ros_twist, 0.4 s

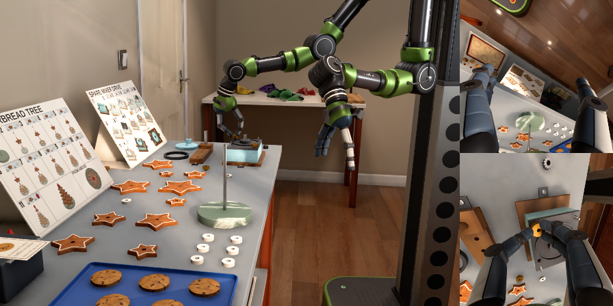R 627 -72 941, -30 4 -95, -94 12 31, 10, tips 0 -13 146, 12 14 148, -12 14 147. L 336 446 983, 0 0 -100, -39 92 0, 126, tips 0 75 145, 12 -74 147, -12 -74 147. Base. Camera 574 1664 1302, 4 -97 -25, -100 -4 1

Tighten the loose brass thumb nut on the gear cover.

right_twist: {linear: {x: -0.010, y: -0.012, z: 0.000}, angular: {x: -0.01, y: -0.01, z: -2.17}}
right_gripper: {position: 0.000}
right_thumb: {thumb_x: 0.000, thumb_y: 0.000, thumb_z: 0.000}
right_index: {index_x: 0.000, index_y: 0.000, index_z: 0.000}
right_middle: {middle_x: 0.000, middle_y: 0.000, middle_z: 0.000}
left_twist: {linear: {x: 0.000, y: 0.000, z: 0.000}, angular: {x: 0.00, y: 0.00, z: 0.00}}
left_gripper: {position: 0.126}
left_thumb: {thumb_x: 0.000, thumb_y: 0.000, thumb_z: 0.000}
left_index: {index_x: 0.000, index_y: 0.000, index_z: 0.000}
left_middle: {middle_x: 0.000, middle_y: 0.000, middle_z: 0.000}
cmd_vel: {linear: {x: 0.000, y: 0.000}, angular: {z: 0.000}}
